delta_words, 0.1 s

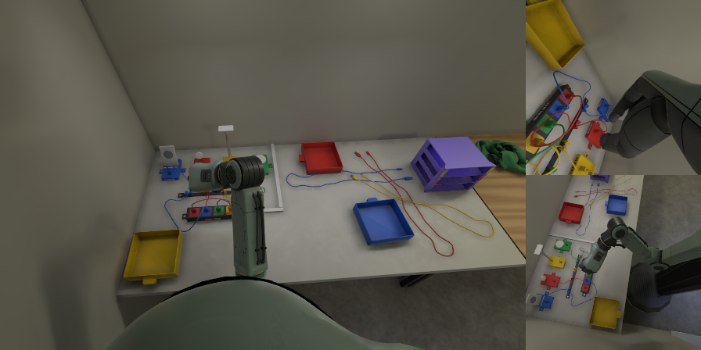R -160 626 462, 1 82 57, -100 0 2, 12, tips 20 35 149, 21 78 150, 8 53 89, -13 49 80. Base. Head -17 51. Camera 848, 0 78 62, 100 0 0

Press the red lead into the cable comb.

done
